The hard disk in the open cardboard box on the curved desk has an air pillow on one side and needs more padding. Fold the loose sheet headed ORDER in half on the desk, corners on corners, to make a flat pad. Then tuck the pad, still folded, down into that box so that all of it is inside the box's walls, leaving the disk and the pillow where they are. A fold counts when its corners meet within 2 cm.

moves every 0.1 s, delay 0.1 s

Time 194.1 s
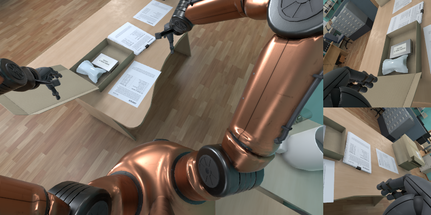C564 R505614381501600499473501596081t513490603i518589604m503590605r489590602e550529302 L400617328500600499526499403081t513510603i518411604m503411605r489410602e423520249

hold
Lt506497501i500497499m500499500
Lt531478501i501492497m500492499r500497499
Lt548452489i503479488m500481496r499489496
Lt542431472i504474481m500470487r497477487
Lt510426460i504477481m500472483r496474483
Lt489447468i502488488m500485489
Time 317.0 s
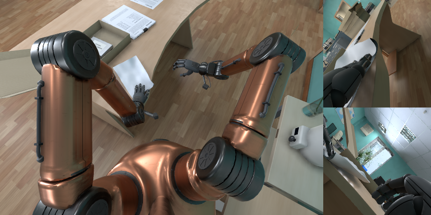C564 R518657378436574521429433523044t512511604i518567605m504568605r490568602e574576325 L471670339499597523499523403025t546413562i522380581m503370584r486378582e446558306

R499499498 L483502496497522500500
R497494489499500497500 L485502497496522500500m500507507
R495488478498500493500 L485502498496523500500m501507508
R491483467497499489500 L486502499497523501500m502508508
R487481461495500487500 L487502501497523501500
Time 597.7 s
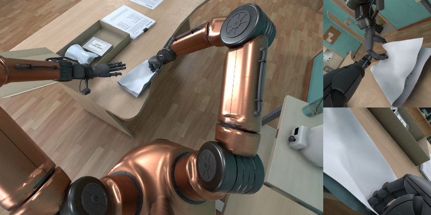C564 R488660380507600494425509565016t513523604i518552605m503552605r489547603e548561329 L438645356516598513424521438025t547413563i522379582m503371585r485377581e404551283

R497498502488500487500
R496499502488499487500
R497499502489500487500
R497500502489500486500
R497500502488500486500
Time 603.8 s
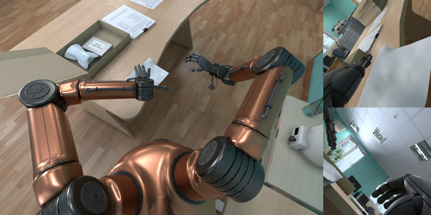C564 R533654387428557539450418528047t513509605i518569605m503569605r489570602e581586322 L478653357495598520530520407025t547413563i522379582m503371585r485377581e410598303

L524514499500481501500e548495518
L512517500500492501500e528494509
L503518500500498500500e514494504
L501517500e508495502
L500515501500500500500e510492503
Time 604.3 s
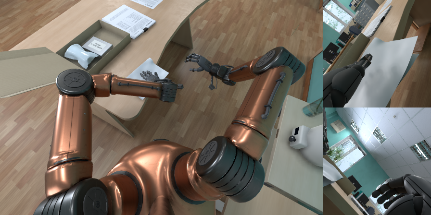C564 R533654387428558539450418528047t513509605i518569605m503569605r489570602e581586322 L486661357489598518551521416025t547413563i522379582m503371585r485377581e432597312

L500518500e509499502
L500517500e506508501
L500515500
L495511503
L490505507
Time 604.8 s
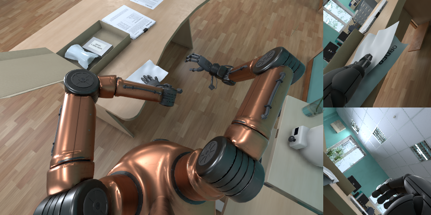C564 R533654387428557539450418528047t513509605i518569605m503569605r489570602e581586323 L486670357489598518551521416027t547413563i522379581m504369583r485377581e436598313

L487502509499501500500i501501501
L486502508499503500500m500503503r499500499
R500500500 L484501507499506499500
L483501506499509499500i500502502m500504504
L482502505499511499500i500502501m500504505
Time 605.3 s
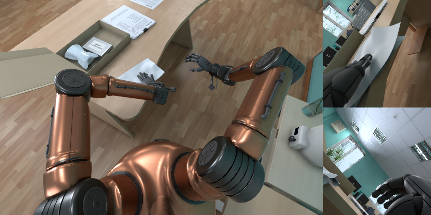C564 R533654387428557539450418528047t513509605i518569605m503569605r489570602e581586323 L479671362490598520545522413026t547413563i523379581m504369583r485378582e430596312

L482502504498512499500m500504505
L481502504498514499500m499504505r499499497
L480502504498515500500i500501501m499505505r499499497
L479502504498516500500i500501502r499499497
L479502504498517499500m499505505r499498495
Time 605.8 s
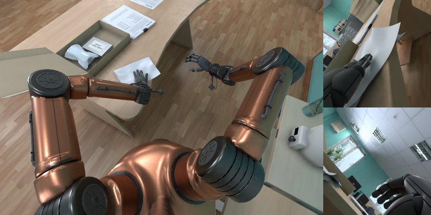C564 R533654387428557539450418528047t513509605i518569605m503569605r489570602e581586323 L470670364494597522522522405025t547413563i522380581m504370584r485378582e417591307

L478502504498517499500m500505506r499498494
L478502504498518499500i500501501m500505506r500497495e471498481
L480503503498519500500r500500499e473499481
R499500500 L483503502498519500500m499506506r501502503
R495499494500499499500 L486502501498518500500i499501501m499506507
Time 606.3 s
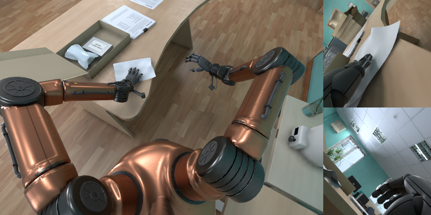C564 R533654387428557539450418528047t513509605i518569605m503569605r489570602e581586323 L461670367501597522492522403026t547413563i523380581m504370584r484376578e403588298

R489499487500498499500 L487502500498519500500e484498486
R486498483500497499500 L489503500498519500500m500506507e488500489
R485498482499496499500 L491503502498519500500m501507507e494498494
R486499481499496499500 L495503503498518500500e500494499
R485499481499496498500 L497503504498518500500m503508508e506492505
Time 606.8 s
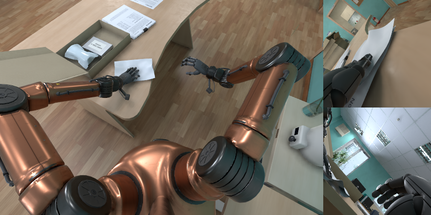C564 R526653379427559535447419526047t513509605i518569605m503569605r489570602e581582322 L454670368509597520457522413025t547413563i522380581m501370585r485378581e395587291

R485498481499496498500 L498503504498517500500e511489509
R485498481500496499500 L499502504498517501500m504508508
R486499482500496499500 L501503504498516501500e521484515
R487498483499496499500 L502503505498514501500m505508508e524486517
R491499489 L502502506498513501500m505508509
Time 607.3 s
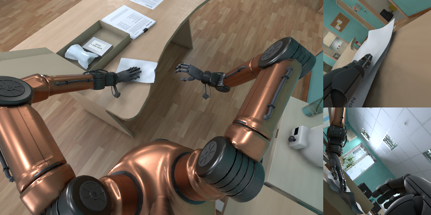C564 R518653368427561530443421523047t513509605i518569605m503569605r489570602e580577322 L454670370515597517433523429025t547413563i523380581m502371584r485378581e399583294

L503502504498512502500i499500501
R500500500 L505502503498509502500e521492513
L506503502498506501500m503508508e519494511
L507503502i501500500e514497508
L507503501i501500499
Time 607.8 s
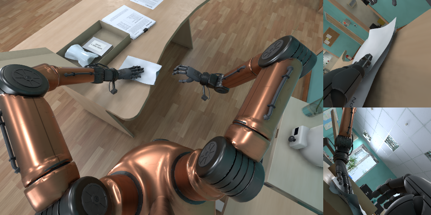C564 R517653366426562528443421522047t513509605i518569605m503569605r489570602e579576322 L455670373518597514423523440025t547413563i522380582m505371586r485378581e408579300

L506496500
L504488499m501507507
L502481499
L500476499m499500500
L497474497500499501500m498495495
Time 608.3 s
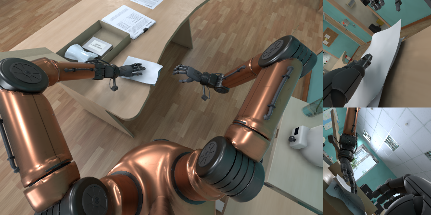C564 R517653366426562528443421522047t513509605i518569605m503569605r489570602e579576322 L457664373517598513423521440022t547413563i523380581m506378593r485378581e411574301

L493472496500497501500m498494494
L484474491500493500500m498495495
L474476486500488500500e480478475
L468477483500485500500e476479470
L468478483500485500500e478481469
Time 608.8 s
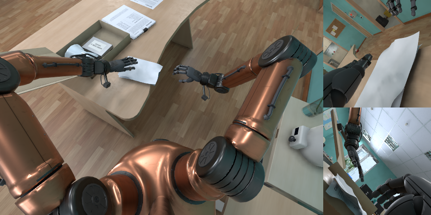C564 R517653366426562528443421522047t513509605i518569605m503569605r489570602e579576322 L448650368514598515431521430025t547413563i523380581m504371586r485378581e407561292

L471480484499486500500e481484471
L475483486499488500500e486487475
L484489491500493500500e492491484
L494496497e498497494
hold
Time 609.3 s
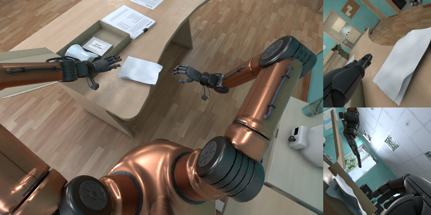C564 R517653366426562528443421522047t513509605i518569605m503569605r489570602e579576322 L436642362511598517447520418025t547413563i523380581m503371586r485378581e398553278

hold
hold
hold
Rt500510500i500490500m500490500r500490500 L502510489500496500500
Rt500506500i500497500m500498500r500494500 L505520477500492500500
Rt501519497i499490499m500495499r500494500 L504525470500491500500
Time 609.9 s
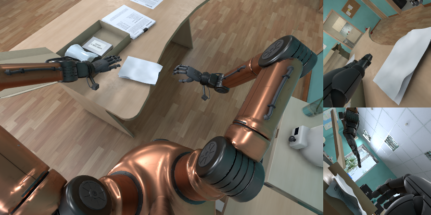C564 R517653366426562528443421522043t513511605i518567605m503567605r489567602e579576321 L436643360510598518449520417025t547413563i523380581m503371586r485378581e395555276

Rt500504500i500495500m500495500r500496500 L504525471500491500500
Rt500502500i500496500m500495500 L505525477500492500500
Rt500499500m501500500 L505526483501493500500
Rt501515496i500492498m500497499 L505525489501494500500
Rt500499500i500500501m500499500 L504525493500496500500
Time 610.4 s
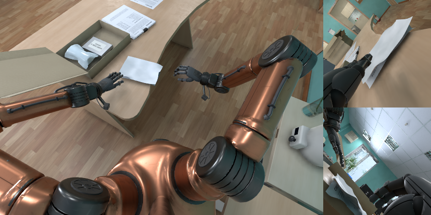C564 R517652366426562528443421522026t513521604i518559605m503560605r489560602e579576322 L439657347507598519463521410025t547413563i523380581m503371586r485378581e378582265

Ri500502500 L503524496500497500500
Ri500504501 L503522497500497500500
L504514503
L505505510
L506500513500500500500
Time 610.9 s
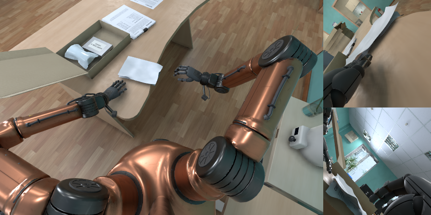C564 R517652366426562528443421522026t513521604i518559605m503559605r489559602e580576322 L441669346506598520468521407025t547413563i523380581m503371586r485378581e377598265

L505499513
L505499513
L505499513
L505498512
L504496511
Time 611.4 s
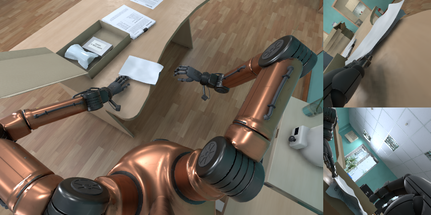C564 R517652366426562528443421522026t513520604i518559606m503559605r489559602e579576322 L444669353506598520468521407025t547413563i523380581m503371586r485378581e380598272

L504491509
L503487507
L503484505e503483505
R499500499500501500500 L503481504
R493503495501506501500 L503480505
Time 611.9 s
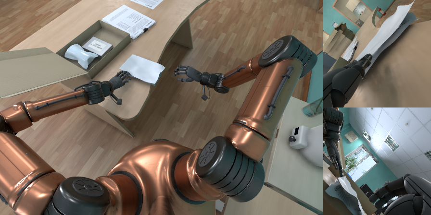C564 R517652366426562528443421522026t513520604i518559606m503559605r489559602e579576322 L446664357506598520468521407025t547413563i523380581m503371586r485378581e383593276

R486506490502513502500 L503480507
R482508488502516502500 L503481508
R482508487501516501500 L504482509
R482508487501516501500 L504483511
R482508488502517502500 L504484513
